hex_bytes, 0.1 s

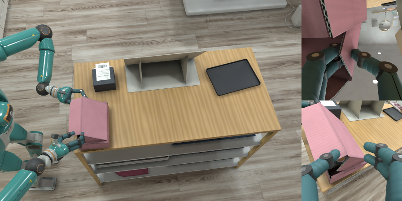R -318 1183 453, 49 47 74, 87 -33 -37, 40, tips 0 -29 145, 12 28 147, -12 29 146. L -317 1263 674, 96 3 -27, 27 -18 95, 0, tips 0 6 143, 12 -10 148, -12 -7 145. Base. Camera 2203, 1 88 47, 100 -1 0

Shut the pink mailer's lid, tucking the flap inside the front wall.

84E82C8178617B87ACAE8800800800800800800800800800800800800800800800FFF800800800800800800800800800800800800
